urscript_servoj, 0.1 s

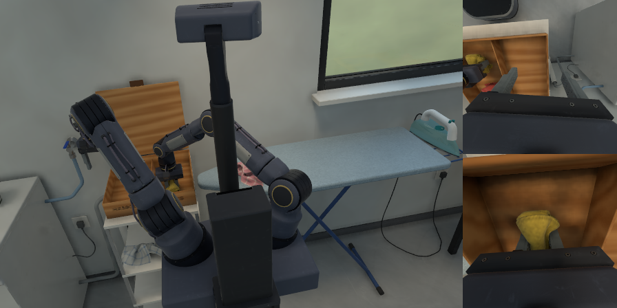R joints -44 76 -3 60 -13 58 50, 465 191 860, 0 0 -100, -2 100 0, 28. L joints 11 17 -15 84 -15 71 -31, 433 439 1063, 0 0 -100, 17 99 0, 85. Torso joints 540. Base. Camera -713 85 1745, 84 -12 -53, -18 -98 -7
servoj([-0.7673, 1.3188, -0.0604, 1.0552, -0.2324, 1.0204, 0.8747]) # right
rq_move(191) # right
servoj([0.1855, 0.2949, -0.2693, 1.4703, -0.2537, 1.2463, -0.5396]) # left
rq_move(59) # left
set_torso([0.540])
set_base([0.000, 0.000, 0.0000])

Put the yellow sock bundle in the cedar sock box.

servoj([-0.7667, 1.3189, -0.0602, 1.0503, -0.2320, 1.0265, 0.8730]) # right
rq_move(133) # right
set_base([0.000, 0.000, 0.0002])
